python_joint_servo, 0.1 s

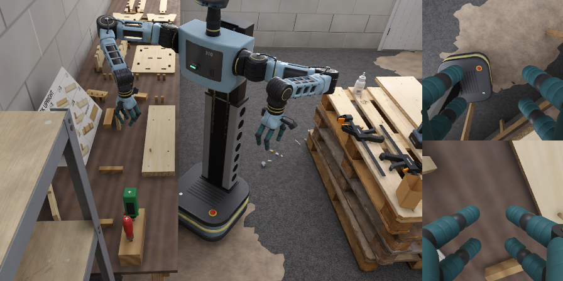R joints 105 55 -117 120 -91 72 141, 405 -199 143, 1 0 -100, -21 98 0, 24, tips 19 -20 131, 19 20 131, -19 20 131, -19 -20 131. L joints 91 111 -75 128 -80 103 10, 289 435 280, 0 0 -100, 99 -14 0, 54, tips 19 35 131, 19 -35 131, -19 -35 131, -19 35 131. Torso joints 734. Base. Camera 1245 798 1105, -64 -42 -65, -58 82 5
right.servo_j([1.830, 0.964, -2.050, 2.101, -1.583, 1.259, 2.462])
right.gripper.move(0.024)
right.move_thumb(0.019, -0.020, 0.131)
right.move_index(0.019, 0.020, 0.131)
right.move_middle(-0.019, 0.020, 0.131)
right.move_ring(-0.019, -0.020, 0.131)
left.servo_j([1.593, 1.935, -1.306, 2.239, -1.396, 1.795, 0.182])
left.gripper.move(0.054)
left.move_thumb(0.019, 0.035, 0.131)
left.move_index(0.019, -0.035, 0.131)
left.move_middle(-0.019, -0.035, 0.131)
left.move_ring(-0.019, 0.035, 0.131)
torso.move(0.734)
base.move(0.000, 0.000, 0.000)

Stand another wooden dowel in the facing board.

right.servo_j([1.896, 1.220, -2.065, 2.182, -1.586, 1.351, 2.425])
right.move_thumb(0.019, -0.019, 0.132)
left.servo_j([1.593, 1.936, -1.306, 2.241, -1.397, 1.795, 0.184])
left.gripper.move(0.055)
left.move_thumb(0.019, 0.035, 0.132)
left.move_middle(-0.019, -0.036, 0.132)
left.move_ring(-0.019, 0.036, 0.131)
